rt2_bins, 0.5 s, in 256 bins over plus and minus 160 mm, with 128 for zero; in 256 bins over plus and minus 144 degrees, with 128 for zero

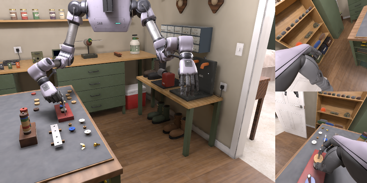R 446 -238 107, -26 35 -90, 86 51 -5, 14, tips 15 26 124, 22 65 126, 5 45 63, -12 43 56, -28 40 51. L 592 425 254, 0 0 -100, -100 0 0, 96, tips 15 12 123, 26 -105 124, 5 -106 125, -16 -106 122, -40 -102 103. Base. Camera 1496 253 584, -93 -4 -36, -5 100 0

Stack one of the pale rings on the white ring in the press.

0 128 128 103 128 128 128 221 126 118 130 129 137 130 128 128 128 128 128 128 128 128 128 128 128 128 128 128 128 0 128 128 128 128 128 128 128 128 128 128 128 128 128 128 128 128 128 128
